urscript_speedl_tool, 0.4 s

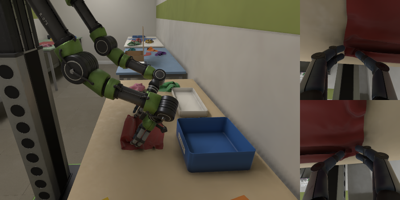R -64 493 688, -55 83 0, 1 0 -100, 26, tips 0 -22 146, 12 21 147, -12 21 147. L -76 495 936, -56 83 0, 1 0 -100, 26, tips 0 22 145, 12 -20 147, -12 -21 147. Base. Camera 524, 0 40 91, 100 0 0

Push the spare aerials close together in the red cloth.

speedl(in_tool([-0.010, 0.029, -0.037, 0.02, 0.25, 0.12]), a=5) # right
rq_move(201) # right
set_thumb([0.000, 0.000, 0.000]) # right
set_index([0.000, 0.000, 0.000]) # right
set_middle([0.000, 0.000, 0.000]) # right
speedl(in_tool([-0.008, -0.019, -0.037, -0.02, 0.20, -0.04]), a=5) # left
rq_move(203) # left
set_thumb([0.000, 0.000, 0.000]) # left
set_index([0.000, 0.000, 0.000]) # left
set_middle([0.000, 0.000, 0.000]) # left
set_base([0.000, 0.000, 0.000])
